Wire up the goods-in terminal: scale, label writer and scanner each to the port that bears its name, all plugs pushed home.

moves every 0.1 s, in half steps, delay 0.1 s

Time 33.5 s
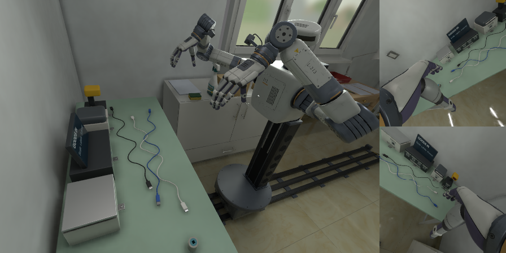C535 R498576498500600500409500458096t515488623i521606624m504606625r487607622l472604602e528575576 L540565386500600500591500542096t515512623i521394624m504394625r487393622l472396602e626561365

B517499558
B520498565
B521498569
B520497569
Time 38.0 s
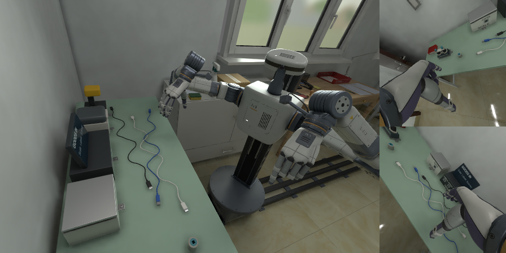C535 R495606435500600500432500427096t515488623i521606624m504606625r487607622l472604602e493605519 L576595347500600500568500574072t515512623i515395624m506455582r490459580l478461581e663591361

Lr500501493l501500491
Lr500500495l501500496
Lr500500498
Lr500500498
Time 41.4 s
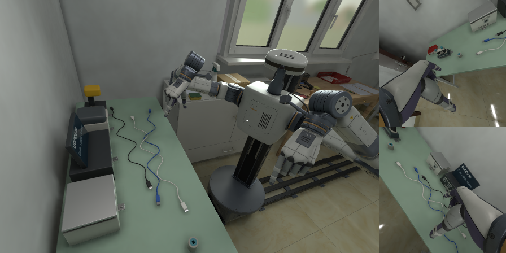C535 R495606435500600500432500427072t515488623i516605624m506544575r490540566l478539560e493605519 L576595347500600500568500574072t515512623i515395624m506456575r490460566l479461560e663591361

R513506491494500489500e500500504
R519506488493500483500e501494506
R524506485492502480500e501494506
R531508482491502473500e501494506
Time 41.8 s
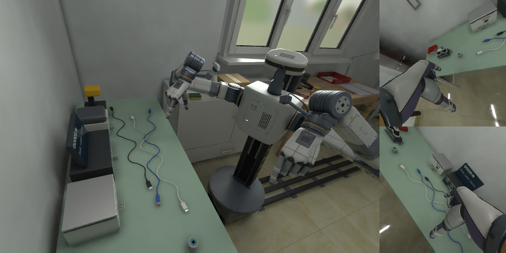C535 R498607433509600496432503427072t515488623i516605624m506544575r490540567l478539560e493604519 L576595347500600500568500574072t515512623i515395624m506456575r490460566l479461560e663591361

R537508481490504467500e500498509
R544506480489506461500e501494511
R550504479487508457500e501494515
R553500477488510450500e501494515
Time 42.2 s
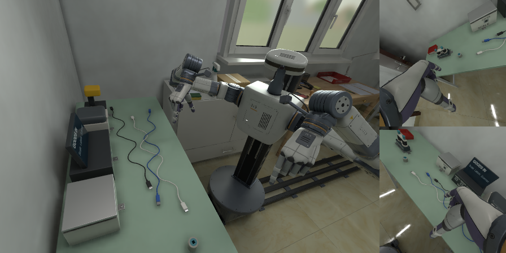C535 R507608428532594488432514429072t515488623i516605624m506544575r490540567l478539560e493603521 L576595347500600500568500574072t515512623i515395624m506456575r490460566l479461560e663591361

R558494477488514441500e502492512
R558486477488518434500e502492517
R556478478490520429500e502494517
R552468478493524422500e502494517
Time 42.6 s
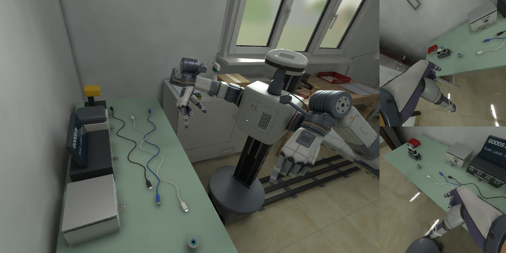C535 R520606423565572476435537434072t515488623i516605624m506544575r490540566l478539560e493602524 L576595347500600500568500574072t515512623i515395624m506456575r490460566l479461560e663591361

R544458477497528416500e502496517
R533448476500532408500e503494519
R521440476503534402500e503494519
R503434476507538397500e503494519
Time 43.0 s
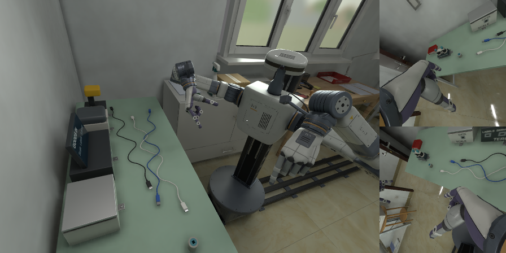C535 R529595417588523459455570445072t515488623i516605624m506544575r490540566l478539560e494600528 L576595347500600500568500574072t515512623i515395624m506456575r490460566l479461560e663591361

R483430475511540391500e504494525
R459432474514542384500e505492522
R437436474517540381500e504496521
R414446477519542375500e504498521
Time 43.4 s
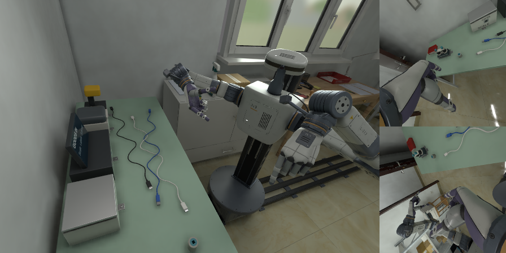C535 R524578411567465435507590458072t515488623i516605624m506544575r490540567l478539560e495599533 L576595347500600500568500574072t515512623i515395624m506456575r490460566l479461560e663591361

R393460481520542370500e505496522
R371476486520544366500e505498522
R350494492518548360500e506498524
R335520502514554362500e506498524
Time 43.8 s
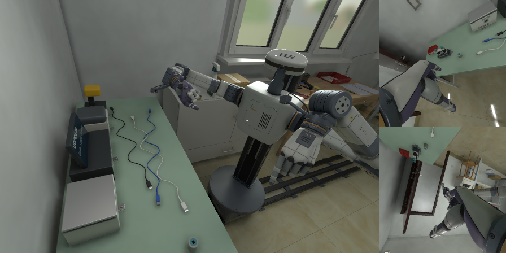C535 R498570407497444417568560457072t515488623i516605624m506544575r490540567l478539560e496598537 L576595347500600500568500574072t515512623i515395624m506456575r490460566l479461560e663591361

R332544515511558368500e507498526
R344562529506560382500
R359574541504562399500
R380576551504564417500
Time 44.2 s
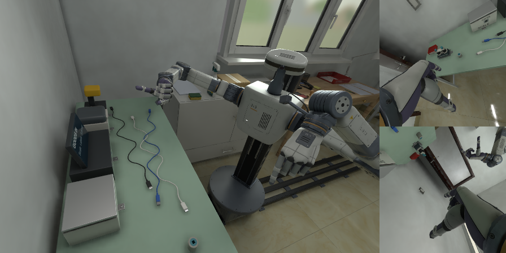C535 R462581411429485431570497429072t515488623i516605624m506544575r490540567l478539560e497598541 L576595347500600500568500574072t515512623i515395624m506456575r490460566l479461560e663591361

R398576560504564430500
R412574568504564439500e504492507
R424572575505562448500e505486504
R438564580504560455500e505488504
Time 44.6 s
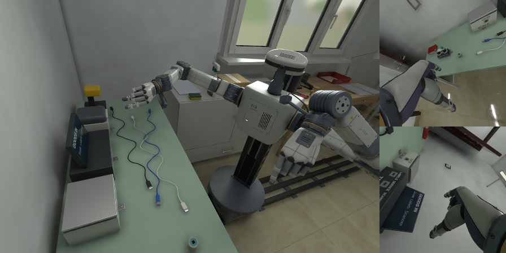C535 R441599425409527468526475407072t515488623i516605624m506544575r490540567l478539560e498596543 L576595347500600500568500574072t515512623i515395624m506456575r490460566l479461560e663591361

R451562584504560460500e503496505
R465560585506558463500e502496504
R475556587505558466500e503490501
R483550585505554470500e503492501
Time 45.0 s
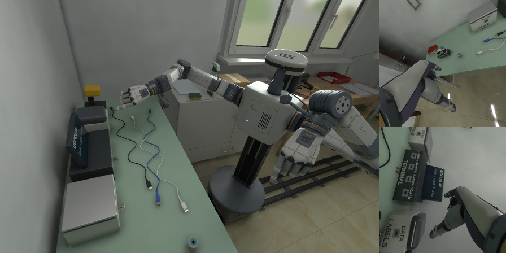C535 R432613444416553506478476405072t515488623i516605624m506544575r490540567l478539560e498596544 L576595347500600500568500573072t515512623i515395624m506456575r490460566l479461560e663591361

R493542582505552475500e502492499
R500538579505550479500e501496502
R505532574506546481500e502496504
R509530570505542484500e502494499
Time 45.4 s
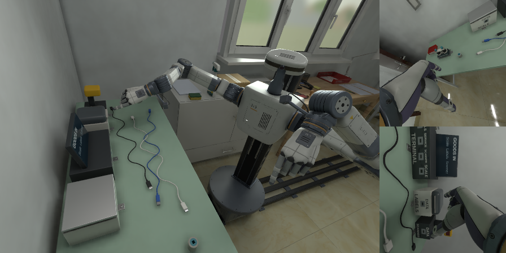C535 R431622462434566535443485419072t515488623i516605624m506544575r490540567l478539560e499595545 L576595347500600500568500574072t515512623i515395624m506456575r490460566l479461560e663591361

R513524563506538486500
R515518555505534488500
R514514549504530491500
R512512541504526491500
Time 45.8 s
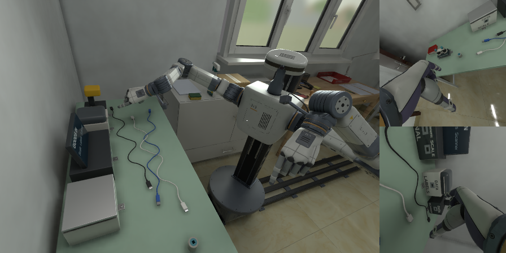C535 R434627475452570552423494436072t515488623i516605624m506544575r490540566l478539560e499595546 L576595347500600500568500574072t515512623i515395624m506456575r490460566l479461560e663591361

R510510533505522493500
R509506527504518495500
R509504518503512496500e502492499
R506502511501508497500
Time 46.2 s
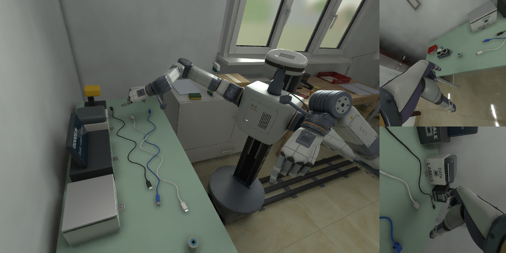C535 R437629482463571560415499448072t515488623i516605624m506544575r490540567l478539560e499594545 L576595347500600500568500574072t515512623i515395624m506456575r490460566l479461560e663591361

R503500505
hold
hold
hold
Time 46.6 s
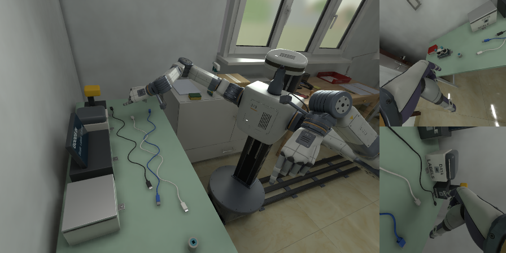C535 R437629483465571561413500450072t515488623i516605624m506544575r490540567l478539560e499594545 L576595347500600500568500574072t515512623i515395624m506456575r490460566l479461560e663591361

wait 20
R500498500t500511501i499489501 L475506508494512501500t500489502i500517502
R500494500 L452512516488524502500
R498492501t500513501i500487501 L436514520484534504500t500488501i500515501
R497492499t500512500i500487500 L436514520484536504500t500490500i500510500
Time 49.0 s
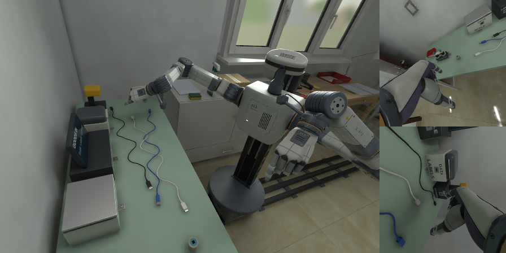C535 R437628483465571561413500450057t515498624i515595625m506544575r490540567l478539560e499593545 L570597349499600495575504566055t515503625i515410626m506456575r490460566l479461560e659593361

R499490498t500513500i500487500 L440514520483536502500t500491500i500511500
R499488498t500512500i500488500 L443512521481536503500t500490500i500511500
R496492500t500512500i500488500 L444512518482536505500t500490500i500511500
R492498497t500511500i500488500 L444512518482536505500t500491500i500505500e479510499
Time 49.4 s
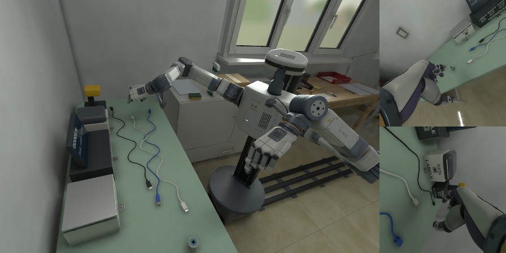C535 R437626483465571561413500450035t515512624i515580625m506544575r490540567l478539560e499593545 L558599352494598483589513543037t515491625i515422626m506456575r490460566l479461560e653595360

R491506496t500509500i500495500 L446514517484536504500t500492500i500506500e479510499
R494512497t500508500i500495500 L448514518484536504500t500491500i500505500
R495516498t500502499i500494499m500500499r500500499 L450512517482536505500t500498500i500502500
R495518498t501516496i502479495m500500497r500500497l501501498 L452512516482536505500t500489498i501514497m500500498r500500499l500500499
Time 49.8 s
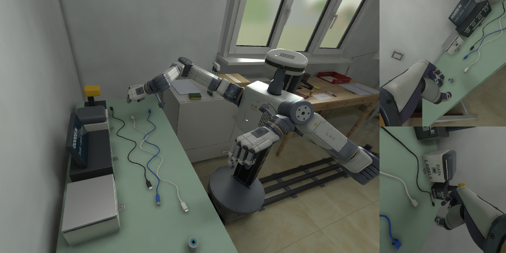C535 R435628482465571561413500450020t515523624i515571625m506544574r490540566l478539560e499593544 L547602356487596474597518518023t515481625i515429626m506456575r490460566l479461560e649597360

R495520498t500505499i500494499m500500499r500500499l501500500 L452512516482536505500t500495500i500501500m501500500r500501500l501500500
R494520497t501518496i502486496m500500498r500500498l501501498 L451512514484536504500t501488497i501511497m500500499r500500499l500500499
R495518498t500493502i499511503m500500502r500500501l500500501 L451512514481536503500t500501500i499495501m500500501r500500501l500500501
R495518498r500500501 L452512516481536503500
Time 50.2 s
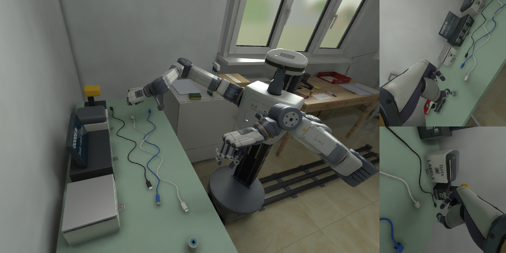C535 R434631482465571561413500450000t516535622i516557622m506544572r490540565l479539558e498594543 L536604358477592467597521490010t516472623i516437624m506456574r490460566l479461559e643601361

R496518500t499489503 L452512516484536504500t499504501
R497518499 L453512513484536504500
R497516499 L453514513484536504500
R497516499 L451512514482538505500i500499500r500500499l500500499
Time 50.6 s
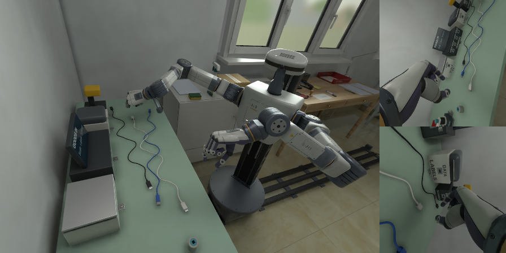C535 R434635482465571561413500450016t515525625i515568626m506544574r490540566l478539559e498596543 L526606361466587464591520464017t515475624i515432625m506456574r490460567l478461560e636604362

R497516499 L451512514482536505500e461510511
R497514499e500498496 L451512514481536503500e460508514
R497512499 L449514515481536503500e455510517
R499510498 L448512513482536505500
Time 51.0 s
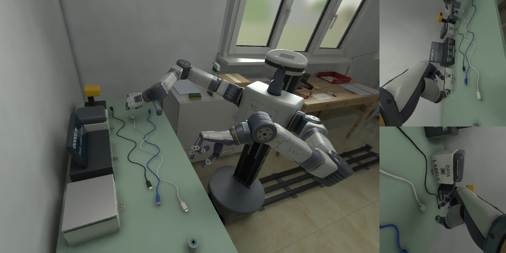C535 R433638482465571561413500450016t515525625i515569626m506544574r490540566l478539559e498596542 L515608364455581463578516439017t515475624i515431625m506456574r490460566l478461559e627606365

R499514498 L447514514482536505500
R499512498 L445514515481536503500
R498510501 L440514515483536502500
R500510500 L439514516483536502500
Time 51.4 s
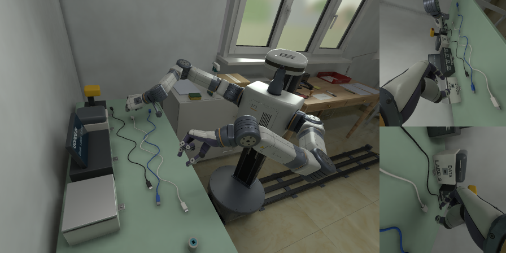C535 R433641481465571561413500450016t515525625i515569626m506544574r490540566l478539559e498596542 L504611367444576467560509420017t515475624i515431625m506456574r490460566l478461559e615608371

R500510500 L438514514482536505500
R500508500 L438514514484532504500
R500506500 L447514514490520503500
R500506500 L457510513
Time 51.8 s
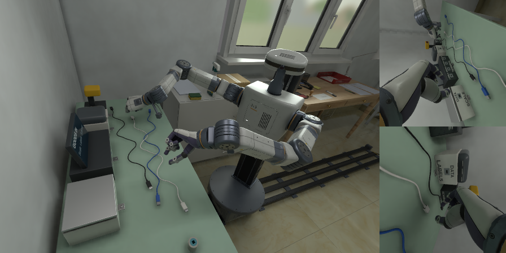C535 R433642481465571561413500450016t515525625i515569626m506544574r490540566l478539559e497597542 L491614371435571473539501408017t515475624i515431625m506456574r490460566l478461559e600605383

L476504506e478480527
Le494484510
R500500500
hold
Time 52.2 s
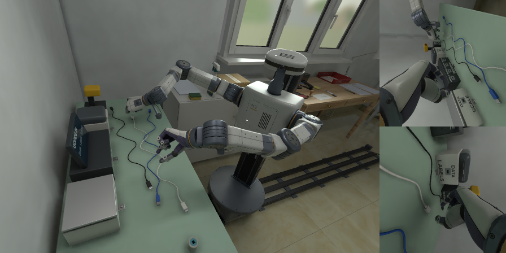C535 R433643481465571561413500450016t515525625i515569626m506544574r490540566l478539559e497597542 L487615372434571474538500407017t515475624i515431625m506456574r490460566l478461559e597603387

hold
hold
R501520502500502500500
R499538503
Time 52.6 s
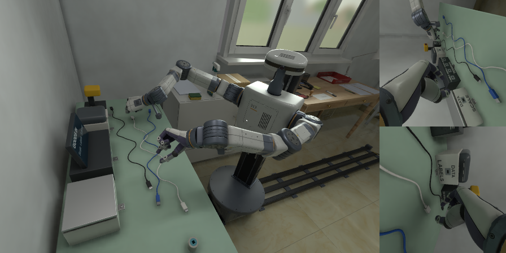C535 R433644481465571561413500451016t515525625i515569626m506544574r490540566l478539559e497598542 L487615372434571473538500407017t515475624i515431625m506456574r490460566l478461559e597603386

R499548503e494524497
R499544503e494524497
R501534502e495516496
R500522500501500502500e497512499
